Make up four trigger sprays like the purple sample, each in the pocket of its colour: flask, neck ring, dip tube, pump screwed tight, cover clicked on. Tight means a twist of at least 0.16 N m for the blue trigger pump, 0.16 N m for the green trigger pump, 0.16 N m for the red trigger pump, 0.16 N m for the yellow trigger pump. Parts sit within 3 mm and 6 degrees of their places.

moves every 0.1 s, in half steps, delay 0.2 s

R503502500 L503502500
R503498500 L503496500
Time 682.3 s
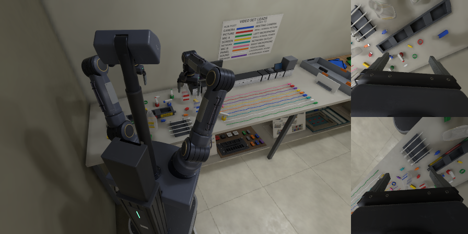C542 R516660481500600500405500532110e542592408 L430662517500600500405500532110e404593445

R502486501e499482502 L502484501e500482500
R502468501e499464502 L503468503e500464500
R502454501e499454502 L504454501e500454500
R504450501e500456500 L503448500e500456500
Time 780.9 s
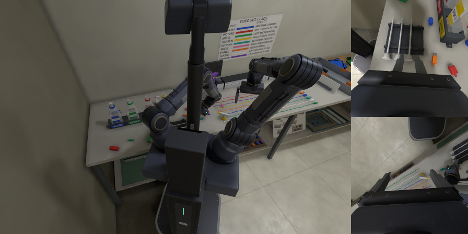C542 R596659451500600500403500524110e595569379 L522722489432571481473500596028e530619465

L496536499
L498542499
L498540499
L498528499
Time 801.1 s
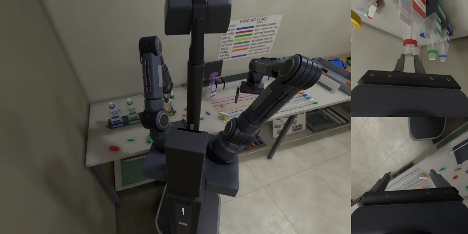C542 R596659451500600500403500524110e595569379 L442683511432557545444499417024e469577458

hold
hold
L501502498
hold
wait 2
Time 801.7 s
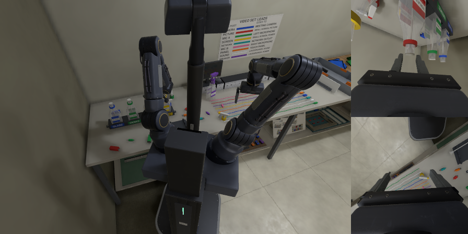C542 R596659451500600500403500524110e595569379 L442683511432557545444499417035e469578458

L500484497500502500493
L505468497498504499500
L532468488494512492500
L562482477491520487500
L590508467483532480500
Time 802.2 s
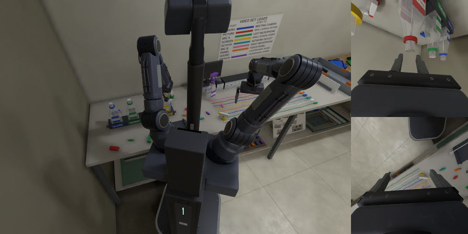C542 R596659451500600500403500524110e595569379 L443680511433558546443499418035e466575454

L606532462474544475500
L605542461467554474500
L601546460461560472500
L584542464457560476500
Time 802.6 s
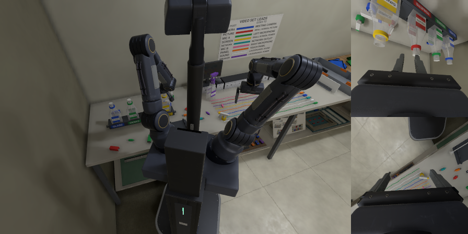C542 R596659451500600500403500524110e595569379 L460680505452572551426499433028e461571445

L573536468458558482500
L565532471459556486500e476510516
L560530470458556490500e477516533
L556528469454556495500
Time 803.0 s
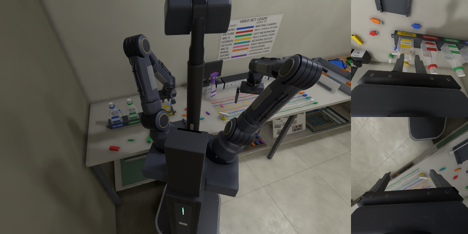C542 R596659451500600500403500524110e595569379 L479688497486591540404498471028e456571442

L557528465451560502500
L560530462448566508500
L557530462449568514500
L555528461450568518500
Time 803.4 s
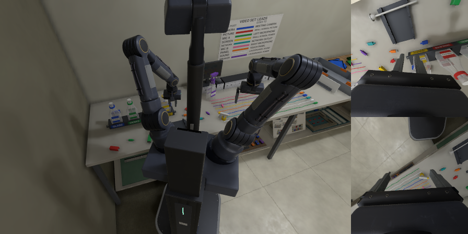C542 R596659451500600500403500524110e595569379 L491694490499599510401498513028e454575452

L557528462454568526500
L560530464460566531500
L565534464464566535500
L568536464471560536500
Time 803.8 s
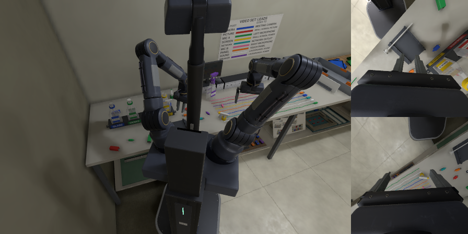C542 R596659451500600500403500524110e595569379 L503699482482596478420499560028e465587471

L577546463477554536500
L576558468483546532500
L556568475489536525500e613594497
L533566483494524516500
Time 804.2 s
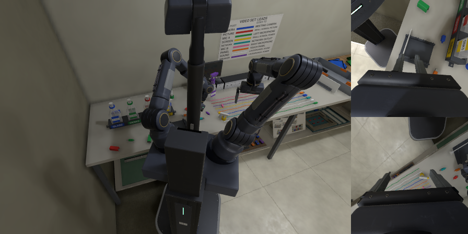C542 R596659451500600500403500524110e595569379 L519707475447580473454500589028e495605481

L515552492499512507500
L504534498
L498518499
hold
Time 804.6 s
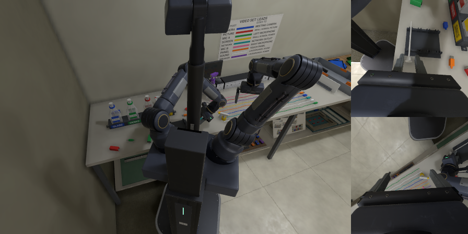C542 R596659451500600500403500524110e595569379 L527720471432570480472500596028e514622480

hold
hold
hold
L498512499
L497524500
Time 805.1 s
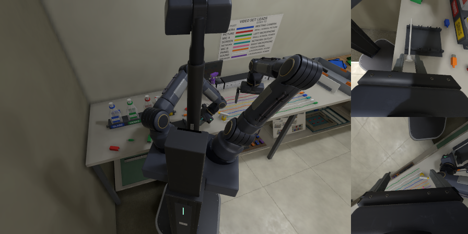C542 R596659451500600500403500524110e595569379 L527722471432571481472500596028e514623480

L497536500499500502500
L500542500
L500540497
L498530499
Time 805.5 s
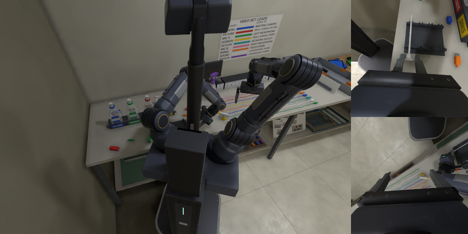C542 R596659451500600500403500524110e595569379 L527727471432570480472500596028e516626480

L498520499
L500512500
hold
L498504499
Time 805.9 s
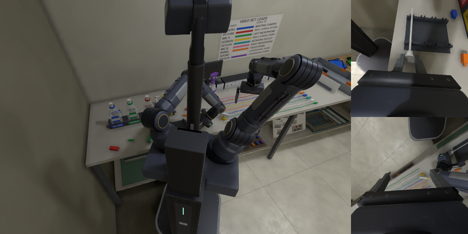C542 R596659451500600500403500524110e595569379 L527733471432570480472500596028e518631480

L498502499501500498494
hold
hold
hold
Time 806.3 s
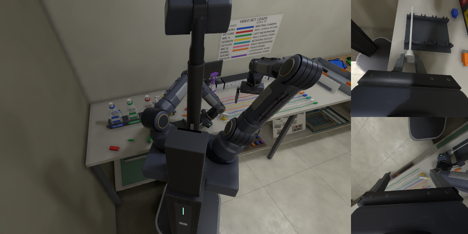C542 R596659451500600500403500524110e595569379 L527733471432571481472500596028e518632480

hold
hold
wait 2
L498484499
L497462500500498500500
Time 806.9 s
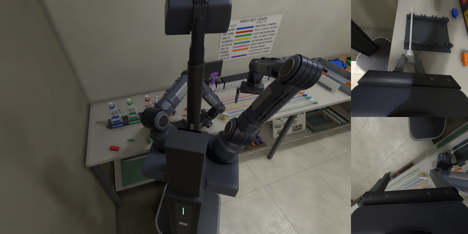C542 R596659451500600500403500524110e595569379 L527733471432571481472500596024e518632480

L488432508501492493500
L473410519505486485500e423410513
L458400530507478480500
L450400536511470475500
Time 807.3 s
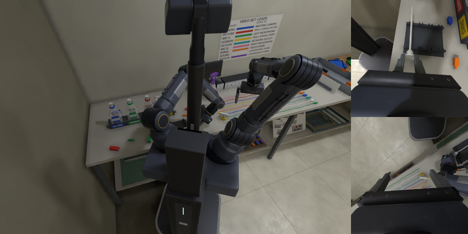C542 R596659451500600500403500524110e595569379 L526723473435573479469500595024e514624481

L448404539516464469500
L453412539520460465500
L456414541527452463500
L460420540533448462500
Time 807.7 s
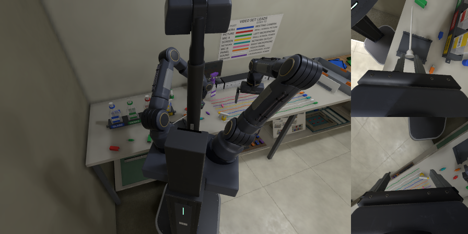C542 R596659451500600500403500524110e595569379 L516701481458587475448500585024e488601480

L462420541540446463500
L461420543543446466500
L462422544546446471500
L458420548551444475500
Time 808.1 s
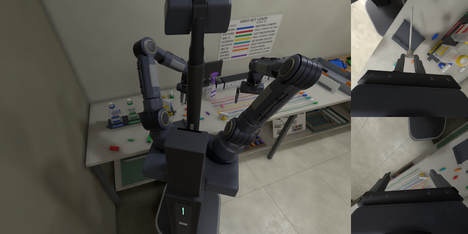C542 R596659451500600500403500524110e595569379 L507684490492599490419499559024e461582464

L454418547553444482500
L451416548553448488500
L447410549552450492500
L440404551548452496500
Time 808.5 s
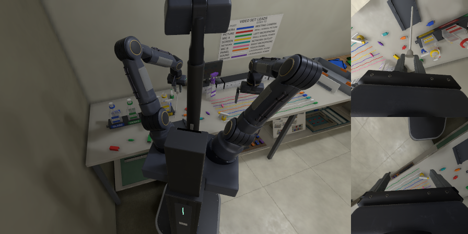C542 R596659451500600500403500524110e595569379 L498666500505596527402499521024e448571439

L438402550541458501500
L436398550539462504500
L440410546530472505500
L442424543522478506500
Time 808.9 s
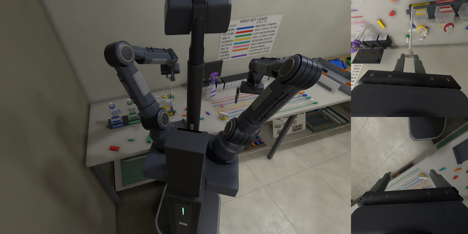C542 R596659451500600500403500524110e595569379 L485645511493581558401500488024e443569423

L454464532513486503500
L466498524509490502500
L482520511506494502500
L495526503
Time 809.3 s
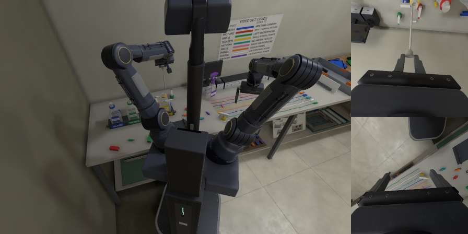C542 R596659451500600500403500524110e595569379 L474632520482572567403500474024e441569419

L498518499
hold
hold
hold
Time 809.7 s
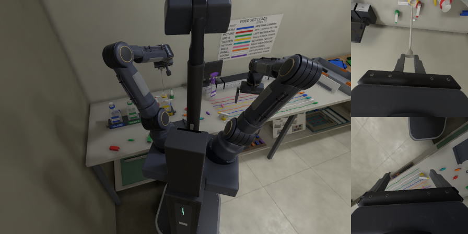C542 R596659451500600500403500524110e595569379 L473636521480571568404500472024e442569420

L502506501502500501500
L500514503
L500528503502500501500
L500540500
L500560497
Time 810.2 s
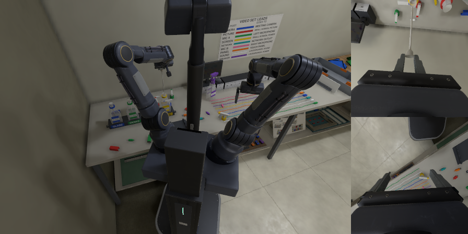C542 R596659451500600500403500524110e595569379 L473638521480570568404500472024e442569421

L500580497
L500598497
L500606497
L501598496
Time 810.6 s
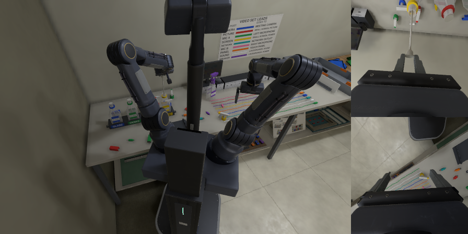C542 R596659451500600500403500524110e595569379 L473652521479570569404499472024e444569427

L501586496
L500566497
L501544498
L500522497
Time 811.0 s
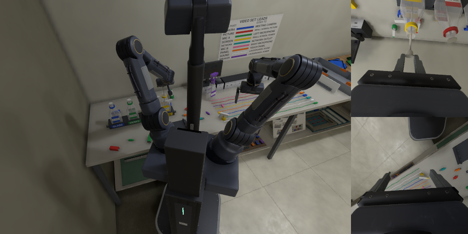C542 R596659451500600500403500524110e595569379 L473672521479570568404499472024e449572441

L498508499
hold
hold
hold
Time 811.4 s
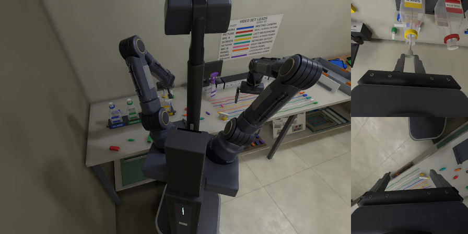C542 R596659451500600500403500524110e595569379 L473676521479570569404499472024e450574447

L500512497e494506510
L498524496
L498528499497500500500
L501524498
L501522498
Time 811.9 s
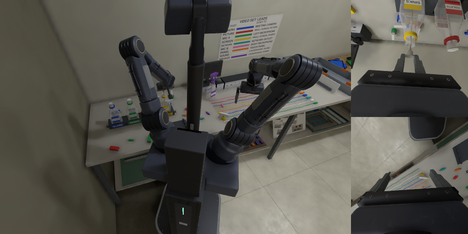C542 R596659451500600500403500524110e595569379 L473678520479570568404499472024e450575449

L500518497
L498514499
L498508499503500500511
hold
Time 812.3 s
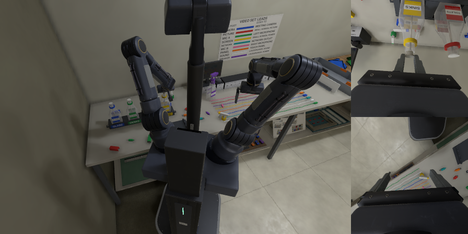C542 R596659451500600500403500524110e595569379 L473683520479571568404499472024e451577453

L501502498500500500500
hold
hold
hold
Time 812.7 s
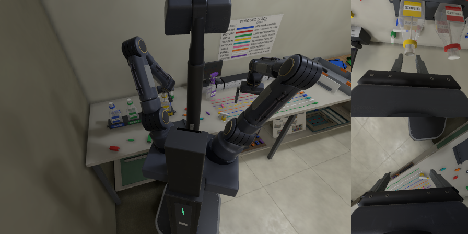C542 R596659451500600500403500524110e595569379 L473683520479570568404499472035e451577454

hold
L498486499
L497470503498496499500
L500470518493484496500
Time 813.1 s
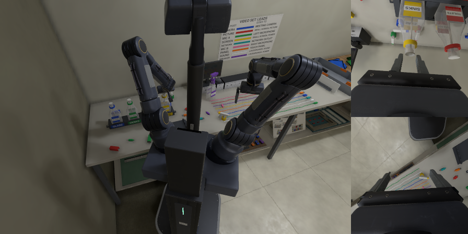C542 R596659451500600500403500524110e595569379 L473683520479570568404499472035e451577454

L504482538487470494500
L507510551479454490500
L507534553475438483500
L507546543473428479500
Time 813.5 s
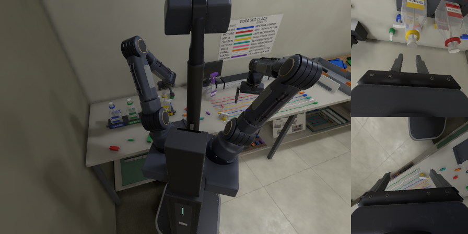C542 R596659451500600500403500524110e595569379 L473678525474574562408500461035e452576452

L508544533475426473500
L511544528479424469500
L510544525483424467500
L513548525489424464500
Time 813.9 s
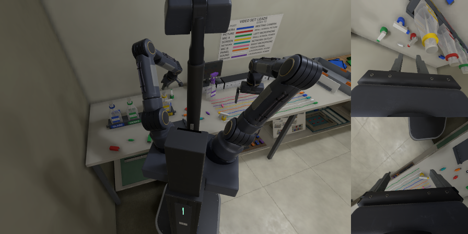C542 R596659451500600500403500524110e595569379 L475686535463588529438500421035e459586469

L515552526493424462500e481558544
L513562525499428465500
L510574525503432466500
L508580518505446473500
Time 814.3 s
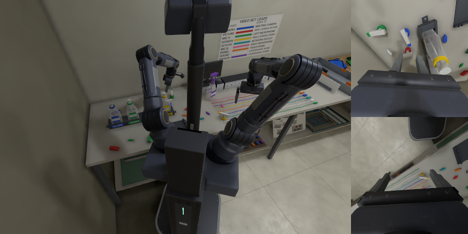C542 R596659451500600500403500524110e595569379 L478696540479598502491500400035e459599480

L505572510504466483500
L503556503505482491500
L502536501
L500518497
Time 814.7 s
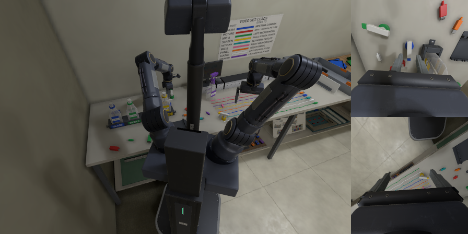C542 R596659451500600500403500524110e595569379 L480711544498600499531499405035e455609486

L498506499
hold
hold
hold
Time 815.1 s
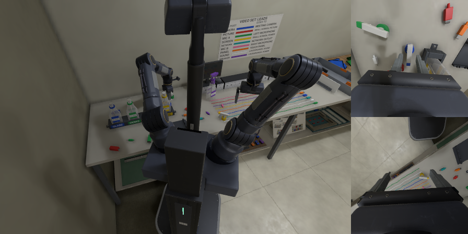C542 R596659451500600500403500524110e595569379 L480716545500600500534500406035e455611487

L500514497
L500528497498502499500
L500542497
L500544497500500500486e497530513
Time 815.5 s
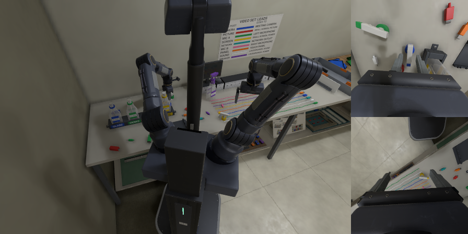C542 R596659451500600500403500524110e595569379 L480718545500600500533500406035e455612487

L500536497e498522509
L500522500
hold
hold
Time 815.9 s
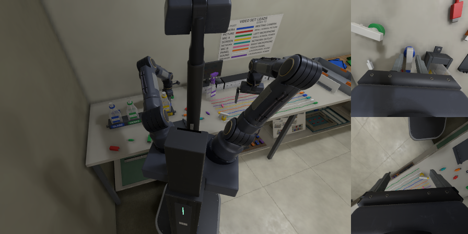C542 R596659451500600500403500524110e595569379 L480726544500600500533500406026e455617490

L498500499500500500487
hold
hold
hold
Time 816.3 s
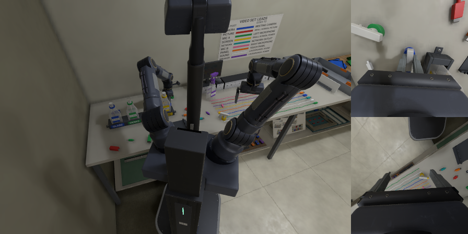C542 R596659451500600500403500524110e595569379 L480727545500600500533500406016e455618490

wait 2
L498482499
L497460497
L487430491
L469406484
L444400473
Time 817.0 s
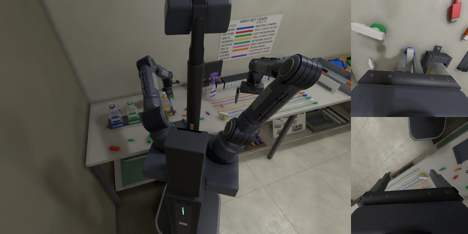C542 R596659451500600500403500524110e595569379 L480723544500600500533500406016e455615489

L422408465e444434439
L409424458
L399430455
L396438452
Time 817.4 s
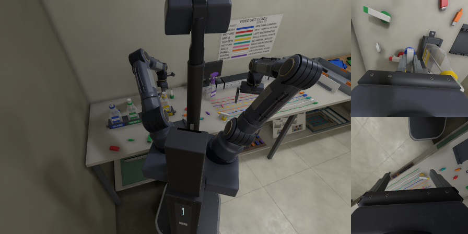C542 R596659451500600500403500524110e595569379 L469703540500600500533500406016e447601478

L392442451
L392446451
L393450453
L392452451
